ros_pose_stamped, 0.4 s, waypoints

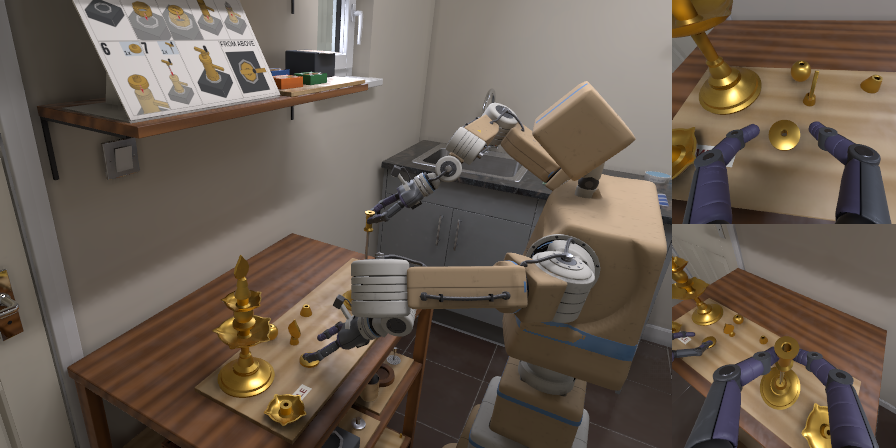R 500 -1 1077, 69 39 -61, 50 -86 2, 9, tips 0 -11 145, 0 15 146. L 477 299 864, 78 10 -62, 13 -99 0, 58, tips 0 37 146, 0 -37 147. Base. Camera 26 1028 1550, 45 -80 -40, -86 -51 4
right_pose: {position: {x: 0.5001, y: -0.0014, z: 1.0765}, orientation: {x: -0.866, y: -0.239, z: -0.426, w: 0.106}}
right_gripper: {position: 0.0093}
right_thumb: {thumb_x: 0.0000, thumb_y: -0.0112, thumb_z: 0.1452}
right_index: {index_x: 0.0000, index_y: 0.0147, index_z: 0.1461}
left_pose: {position: {x: 0.4767, y: 0.2995, z: 0.8639}, orientation: {x: -0.898, y: -0.059, z: -0.435, w: 0.028}}
left_gripper: {position: 0.0576}
left_thumb: {thumb_x: 0.0000, thumb_y: 0.0374, thumb_z: 0.1462}
left_index: {index_x: 0.0000, index_y: -0.0368, index_z: 0.1468}
base: {forward: 0.0000, left: 0.0000, turn_left: 0.000}

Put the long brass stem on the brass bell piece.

right_pose: {position: {x: 0.4999, y: -0.0014, z: 0.9712}, orientation: {x: -0.866, y: -0.239, z: -0.426, w: 0.106}}
right_gripper: {position: 0.0000}
right_thumb: {thumb_x: 0.0000, thumb_y: 0.0188, thumb_z: 0.1271}
right_index: {index_x: 0.0000, index_y: -0.0313, index_z: 0.1111}
left_pose: {position: {x: 0.4769, y: 0.2993, z: 0.8639}, orientation: {x: -0.898, y: -0.058, z: -0.435, w: 0.028}}
left_gripper: {position: 0.0578}
left_thumb: {thumb_x: 0.0000, thumb_y: 0.0373, thumb_z: 0.1465}
left_index: {index_x: 0.0000, index_y: -0.0372, index_z: 0.1468}
